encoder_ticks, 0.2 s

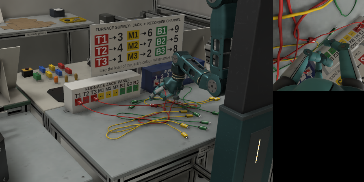R joints 4 -13 118 3 -101 -41, 383 51 44, 55 43 -72, 57 44 70, 37, tips 0 29 106, 22 13 153, -22 12 152. Torso joints 783. Base. Camera -836 1017 730, 76 -53 -39, -57 -82 3
2098,1896,3389,2082,894,1577,37,0,29,106,22,13,153,-22,12,152,783,0,0,2048

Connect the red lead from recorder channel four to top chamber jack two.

2055,1924,3335,2074,923,1611,36,0,29,106,22,12,153,-21,13,152,783,0,0,2048
